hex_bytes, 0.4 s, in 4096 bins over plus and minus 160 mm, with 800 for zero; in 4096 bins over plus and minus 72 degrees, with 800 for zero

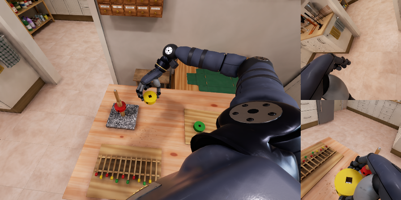R -1 501 395, 5 91 -42, -99 -3 -17, 60, tips 16 10 124, 24 84 125, 6 85 125, -10 43 56, -22 42 51. L -571 263 67, 0 100 0, 58 0 -81, 96, tips 15 12 123, 21 -106 124, 4 -106 125, -13 -107 122, -28 -104 102. Base. Head -35 53. Camera 770, 0 80 60, 100 0 0

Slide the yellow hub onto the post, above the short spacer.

706CAD581749892988883800800800800800800800800800800800800800800800800800800800800800000800800800800800800800800800800800800800800800800800800800800
